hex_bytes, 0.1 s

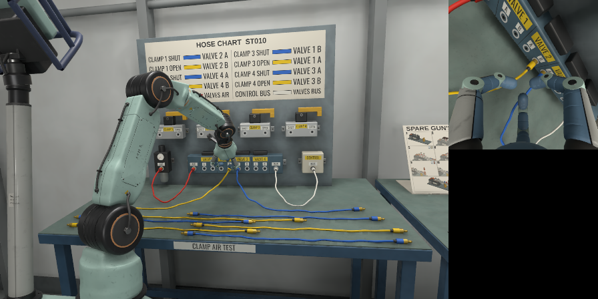R -5 325 1309, 2 74 67, 97 -18 17, 24, tips 0 -20 132, 17 10 133, -18 10 133. Base. Camera 463, -1 19 98, 100 4 0

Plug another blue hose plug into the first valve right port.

7DF7D477287981F741D3B800800800800800800800800800800800800
